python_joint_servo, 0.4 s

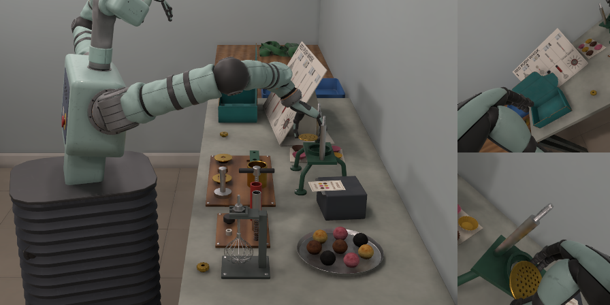R joints 114 54 -103 88 -130 83 -113, 630 -189 135, -1 0 -100, 88 -47 -1, 54, tips 13 6 104, 18 73 105, 3 73 105. L joints -29 99 98 113 159 -136 83, 294 399 390, 0 0 -100, -100 0 0, 81, tips 13 10 103, 18 -89 104, 3 -90 105. Torso joints 210. Base. Camera -89 -1827 827, 26 89 -39, 96 -28 -1
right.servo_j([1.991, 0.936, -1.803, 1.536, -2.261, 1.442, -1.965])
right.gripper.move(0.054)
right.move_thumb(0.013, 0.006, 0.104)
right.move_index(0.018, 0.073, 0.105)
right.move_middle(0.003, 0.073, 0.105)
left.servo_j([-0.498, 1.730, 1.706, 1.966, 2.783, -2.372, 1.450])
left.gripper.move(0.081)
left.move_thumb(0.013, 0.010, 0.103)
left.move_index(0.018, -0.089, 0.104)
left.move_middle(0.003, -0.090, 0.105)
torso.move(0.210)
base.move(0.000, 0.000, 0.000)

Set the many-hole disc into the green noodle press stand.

right.servo_j([1.932, 0.896, -1.795, 1.387, -2.241, 1.365, -2.029])
right.gripper.move(0.039)
right.move_thumb(0.013, 0.013, 0.104)
right.move_index(0.018, 0.069, 0.105)
right.move_middle(0.003, 0.070, 0.104)
left.servo_j([-0.499, 1.729, 1.709, 1.966, 2.786, -2.375, 1.452])
